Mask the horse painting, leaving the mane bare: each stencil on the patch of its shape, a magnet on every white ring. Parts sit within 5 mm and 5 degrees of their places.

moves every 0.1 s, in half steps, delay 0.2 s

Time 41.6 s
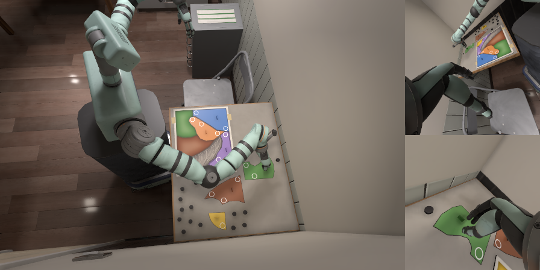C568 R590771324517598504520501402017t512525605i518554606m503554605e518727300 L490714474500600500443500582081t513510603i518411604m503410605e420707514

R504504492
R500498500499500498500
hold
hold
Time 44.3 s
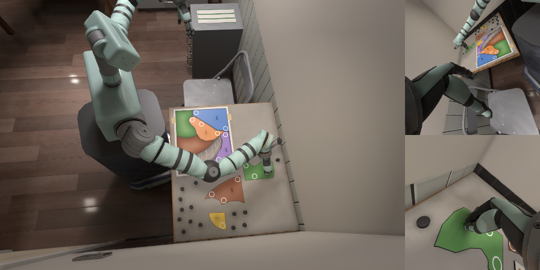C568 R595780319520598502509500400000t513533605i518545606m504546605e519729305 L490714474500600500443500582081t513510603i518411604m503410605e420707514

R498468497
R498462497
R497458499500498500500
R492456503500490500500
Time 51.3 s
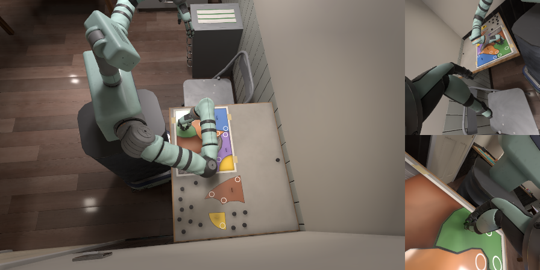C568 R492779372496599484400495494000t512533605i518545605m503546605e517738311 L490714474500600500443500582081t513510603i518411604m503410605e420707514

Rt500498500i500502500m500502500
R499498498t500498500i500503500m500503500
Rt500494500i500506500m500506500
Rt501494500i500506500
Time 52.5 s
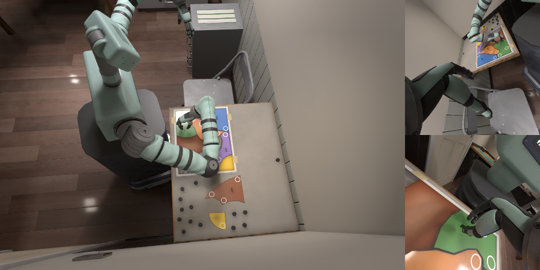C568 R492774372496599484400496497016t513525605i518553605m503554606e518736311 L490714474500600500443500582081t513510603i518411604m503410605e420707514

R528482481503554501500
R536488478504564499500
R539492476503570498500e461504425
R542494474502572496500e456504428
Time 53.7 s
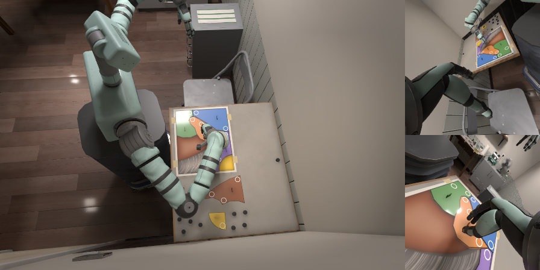C568 R517768359491600501486498599016t513525605i518553605m503554606e497729271 L490714474500600500443500582081t513510603i518411604m503410605e420707514

R542498476498572497500e477488480
R542498476498570497500e484492487
R542500476497572495500e491500494
R542502476495572496500e498514504
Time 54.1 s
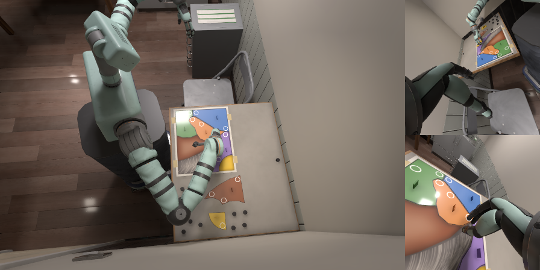C568 R528768354495600504539499592016t513525605i518553605m503554606e490726265 L490713474500600500443500582081t513510603i518411604m503410605e420707514

R543502478496572498500e506524513
R543508478496572498500e513530520
R540512480494568499500e520534525
R534512482494560499500
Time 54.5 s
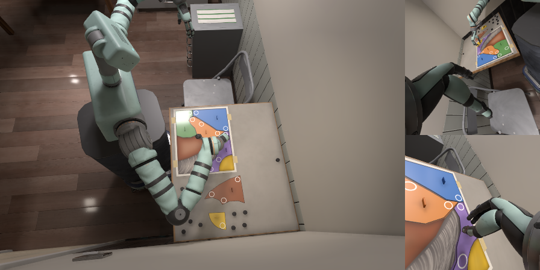C568 R538769349499600503582499557016t513525605i518553605m503554606e489728265 L490714474500600500443500582081t513510603i518411604m503410605e420707514

R524512486497548499500
R516510492497532499500
R508506494497518499500
R502500496497508499500
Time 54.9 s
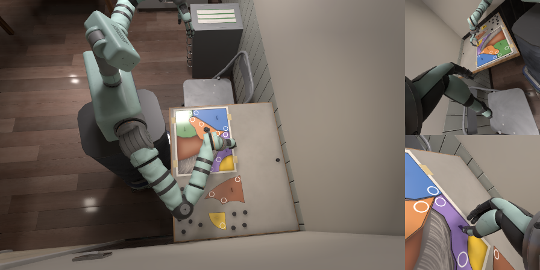C568 R545772345500600501598500520016t513525605i518553605m503554606e492734270 L490714474500600500443500582081t513510603i518411604m503410605e420707514

R499498498
hold
R500498500500500500500
hold
hold
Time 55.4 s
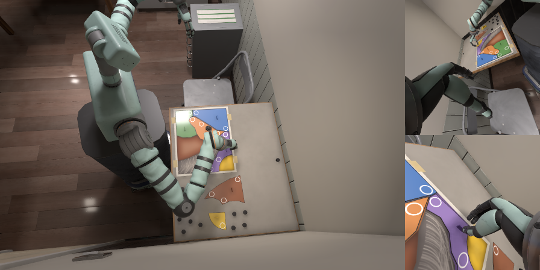C568 R546773344500600500599500514016t513525605i518553605m503554606e494736272 L490714474500600500443500582081t513510603i518411604m503410605e420707514

R494514499
R493530497
R495526496
R496516498t500504500i500497500m500496500
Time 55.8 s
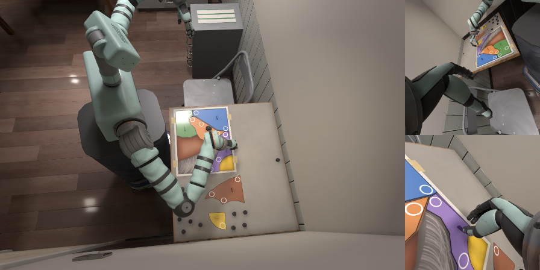C568 R546774345500600500599500514016t513525605i518553605m503554606e493737272 L490714474500600500443500582081t513510603i518411604m503410605e420707514

R497508499t500507500i500495500m500494500
R500504500i500495500m500494500
Rt500504499i500498499m500498499
Rt500508497i500495498m500497498
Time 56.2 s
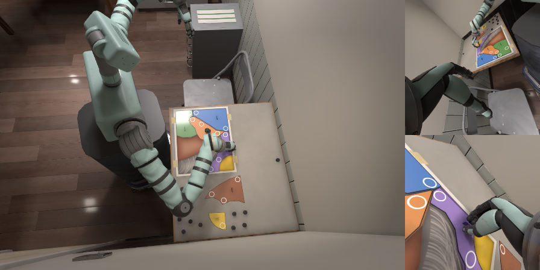C568 R545779344500600500599500514010t513528605i518551606m503551606e491739272 L490714474500600500443500582081t513510603i518411604m503410605e420707514

Rt500501500i500498500m500499500
Rt500499500i500502500m500501500
Rt500503499i500499500m500499500
R499496498500504500500t501508497i500496498m500497499
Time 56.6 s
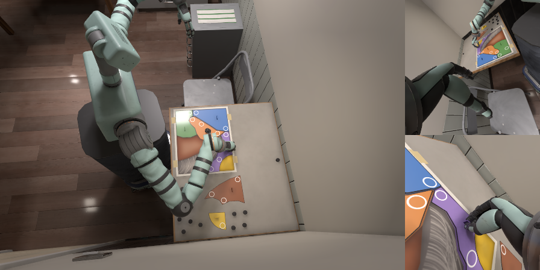C568 R546779344500600500599500514002t513533604i518547605m503548605e491739273 L490714474500600500443500582081t513510603i518411604m503410605e420707514

R499496498500508500500
R499498498500506500500
hold
R499498498500502500500
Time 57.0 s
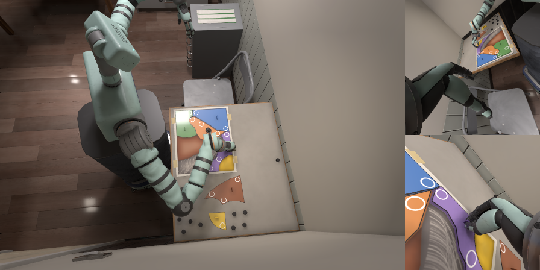C568 R546779344500600500599500510000t513535603i518547604m503547605e492740273 L490714474500600500443500582081t513510603i518411604m503410605e420707514

hold
hold
R494496499500496500500
R494496499500494500500
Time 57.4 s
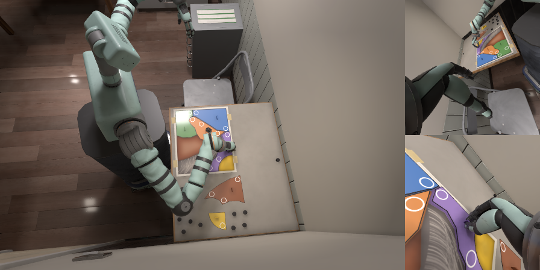C568 R546779344500600500600500509000t513535603i518547604m503547605e492740273 L490714474500600500443500582081t513510603i518411604m503410605e420707514

R496498498
hold
hold
hold
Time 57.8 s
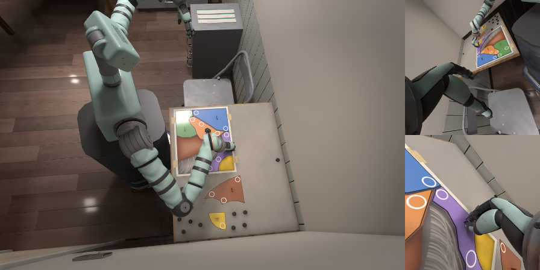C568 R545779344500600500599500512000t513535603i518547604m503547605e491739273 L490714474500600500443500582081t513510603i518411604m503410605e420707514

hold
R497496499t500503499i500498499m500499499
Rt499500500i500499500m500499500
Rt500499500i500501500m500501500
Rt500498500i500502500m500502500
Rt500498500i500503500m500503500
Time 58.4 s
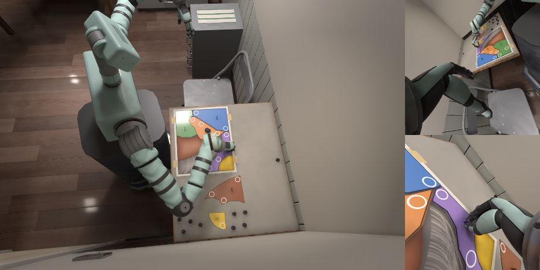C568 R545779344500600500599500512000t513534604i518547604m503547605e491739273 L490714474500600500443500582081t513510603i518411604m503410605e420707514

Rt500497500i500503500m500503500
Rt500495500i500504500m500505500
R499496498t500495500
R499492498t500495501i500502501
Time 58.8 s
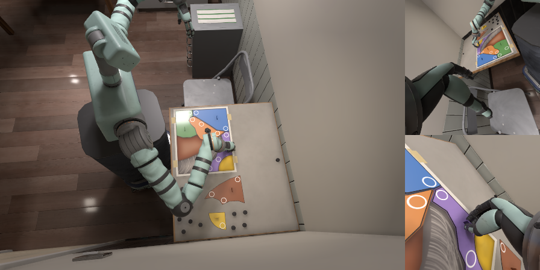C568 R545779344500600500599500512005t513532604i518550604m503550605e491739273 L490714474500600500443500582081t513510603i518411604m503410605e420707514

R497484499
R497474499
R499464498
R500456500
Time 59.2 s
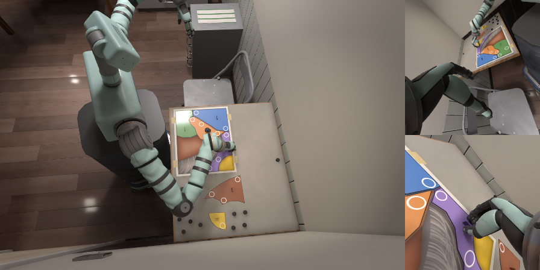C568 R545778344500600500599500512015t513526604i518553605m503554605e492739272 L490714474500600500443500582081t513510603i518411604m503410605e420707514

R500454500
R497464499
R497474499
R499482498
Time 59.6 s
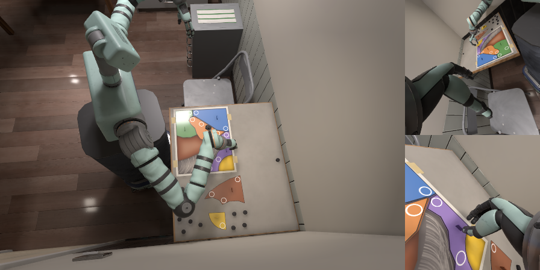C568 R545769344500600500599500512015t512525605i518553605m503554605e494734272 L490714474500600500443500582081t513510603i518411604m503410605e420707514

R499486498
hold
hold
R497496499
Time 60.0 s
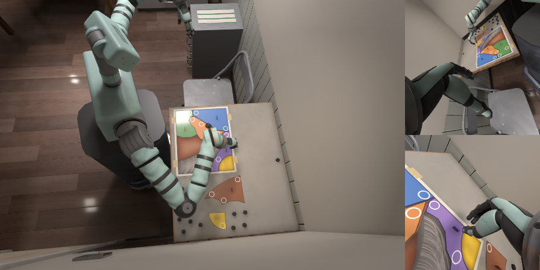C568 R545765344500600500599500512015t512525605i518553605m503554605e495732272 L490714474500600500443500582081t513510603i518411604m503410605e420707514

hold
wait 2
B497501498
B488505492
B476512483
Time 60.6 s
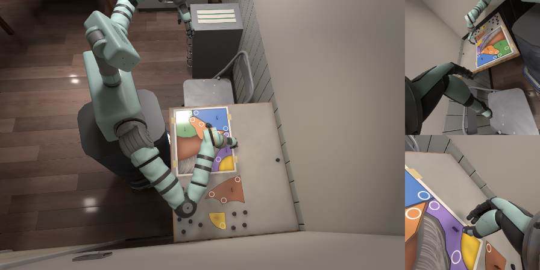C568 R545765344500600500599500512015t512525605i518553605m503554605e496732272 L490714474500600500443500582081t513510603i518411604m503410605e420707514

B464518475
B455523469
B450526466
B449526465
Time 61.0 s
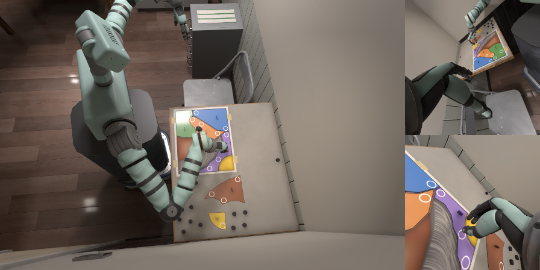C568 R530765338499600500600501506015t513525605i518553605m503554605e479731269 L483714471499600500448500586081t513510603i518411604m503410605e415707515

B453524467
R507502500 B461520472
B471514479
B483508488
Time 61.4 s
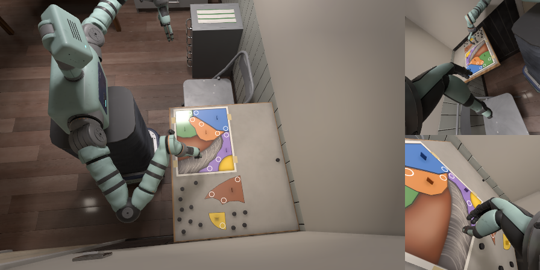C568 R500765331500600500600500495015t512525605i518553605m503554605e444732267 L467713468500600500457500590081t513510603i518411604m503410605e406707519

B495503495
B501501494
B503501487
B504502479
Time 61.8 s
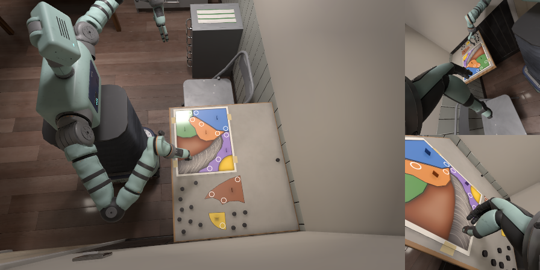C568 R491765329500600500600500492015t513525605i518553605m503554605e429732268 L463713467500600500460500592081t513510603i518411604m503410605e403707520

B505504472
B506505464
B507505457
B508506451
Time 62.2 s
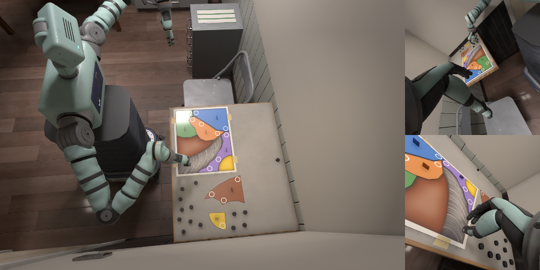C568 R489765322500600500599500485015t513525605i518553605m503554605e424732266 L471713462500600500467500594081t513510603i518411604m503410605e413707519

B509506445
B510507439
B511508434
B512508431
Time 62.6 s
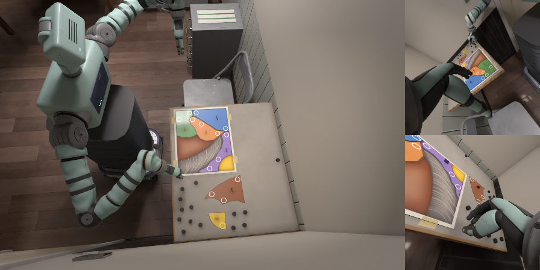C568 R481765307500600500595500469015t513525605i518553605m503554605e408732263 L486714449500600500483500598081t513510603i518411604m503410605e435707515

B512508427
B512509424
B513509421
B514509420
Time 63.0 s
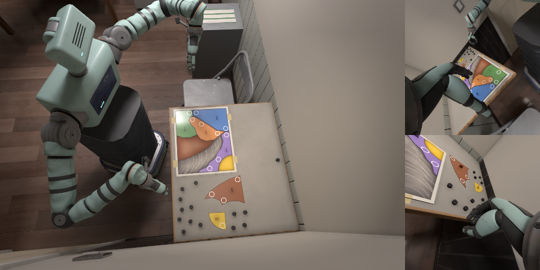C568 R466765290500600500586500449015t513525605i518553605m503554605e385732262 L501714427500600500505500600081t513510603i518411604m503410605e466707503

B514509419
B514510418
B513510419
B513509421
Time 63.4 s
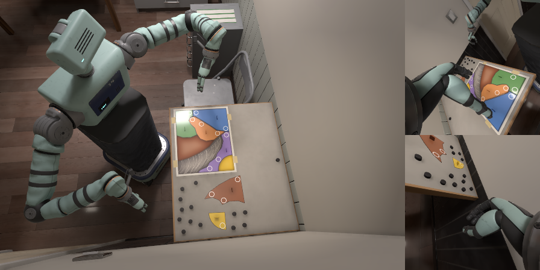C568 R444765275500600500571500429015t513525605i518553605m503554605e360732268 L513714398500600500529500596081t513510603i518411604m503410605e497707481

B513508422
B513508425
B512508429
B511508433
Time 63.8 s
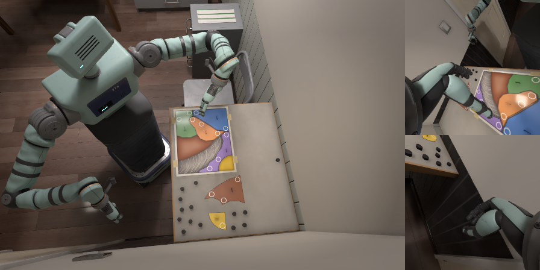C568 R420765266500600500551500414015t513525605i518553605m503554605e336732279 L517714369500600500552500585081t513510603i518411604m503410605e522707453

B510508437
B509507442
B509506448
B508505455
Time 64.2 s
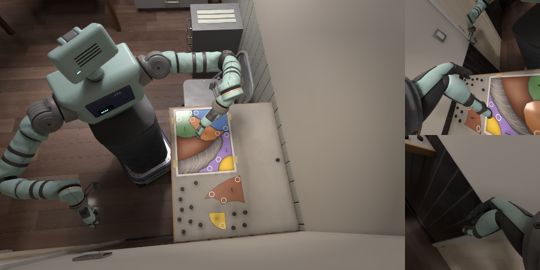C568 R399765263500600500533500405015t513525605i518553605m503554605e319732294 L515714344500600500568500573081t513510603i518411604m503410605e538707424

B506505461
B505504468
B504503475
B503502483
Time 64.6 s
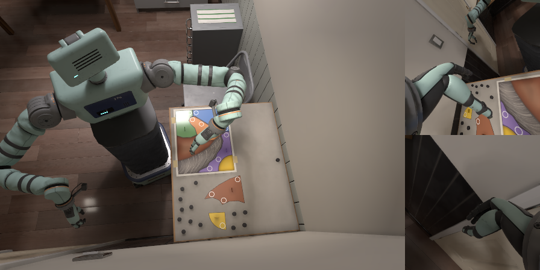C568 R385765263500600500520500402015t513525605i518553605m503554605e310732306 L511714328500600500577500563081t513510603i518411604m503410605e544707403

B501501490
hold
hold
hold
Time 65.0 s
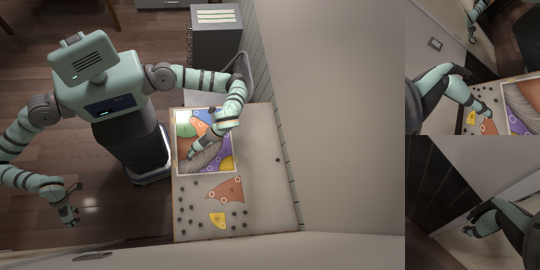C568 R380765263500600500515500401015t513525605i518553605m503554605e306731311 L509714323500600500580500560081t513510603i518411604m503410605e546707394

hold
hold
R502488503500490500500 L503504498500488500500t500496501i500504501m500504500
R506478508500478500500 L509510496500476500500t500490501i500510501m500510500
R510464515500466500500 L516520492500462500500t500489501i500512501m500512500
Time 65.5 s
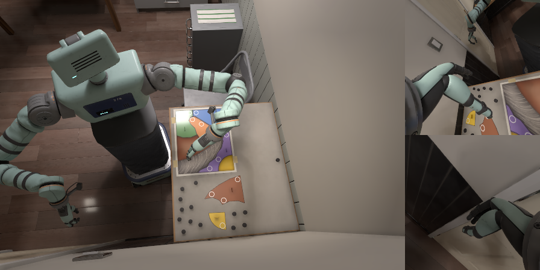C568 R380765264500600500515500401015t513525605i518553605m503554605e306732311 L509714323500600500580500560081t513510603i518411604m503410605e546707394

R517450518500456500500 L524530486500448500500t500487500i500512500m500512500
R522436521499446498500 L533540480499436498500t500489500i500511500m500512500e499512527
R524426525499438498500 L538546477499428498500t500489500i500511500m500512500e499512523
R527420525500436500500 L540550473497426499500t500487500i500511500m500512500
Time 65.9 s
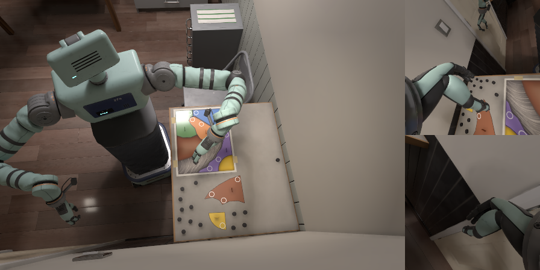C568 R383758266500600500539501408015t513525605i518553605m503554605e304726311 L512719320499600501560500580062t513498605i518424606m503423605e546708399

R530416526500434500500e513470477 L541552472499426498500t500488500i500512500m500512500
R528416527500434500500e520478472 L542554474500426500500t500490500i500512500m500512500
R529416529502434499500e525476466 L544554472499424498500t500491500i500506500m500505500
R529416529502434499500e535474459 L543554471499424498500t500496500i500504500m500505500
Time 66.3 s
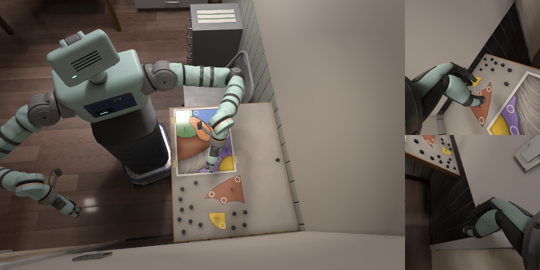C568 R389741271499600499578500437015t513525605i518553605m503554605e303718308 L521730314500600501509499600034t513484605i518438606m504438605e546709403

R528418527502436499500e545474455 L543554471499424498500m500501500
R526428524502444499500e544478458 L544556472499424498500t500493498i500507498m500504499
R521442520500454500500 L541554472499424498500t500498500i500501500m500501500
R513460515500468500500 L541556472499424498500m500501500
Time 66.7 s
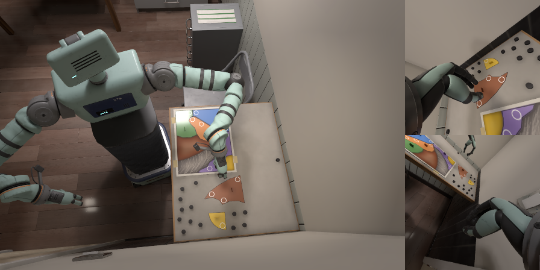C568 R395723277500600500598500482015t513525605i518553605m503554605e310712300 L531743308499600501453499588019t513477605i518445606m504445605e546713397

R507474510500478500500 L543556471501424497500e479544430
R502486506 L541560472501426497500i500499500
R499494503502498499500 L540566473501426497500
L535560476501434497500
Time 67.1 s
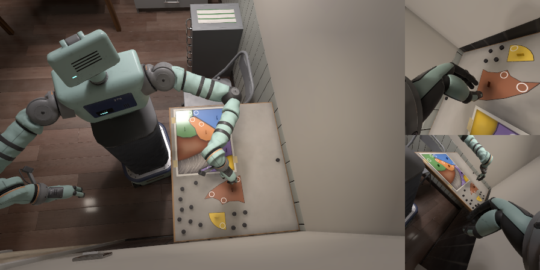C568 R399714280500600500600500509015t513525605i518553605m503554605e317708294 L541756301499600500412499548016t513475605i518447606m504446605e543720384

L526550482501446497500
L518536488499462498500
L512522492499476498500
L506510498500488500500
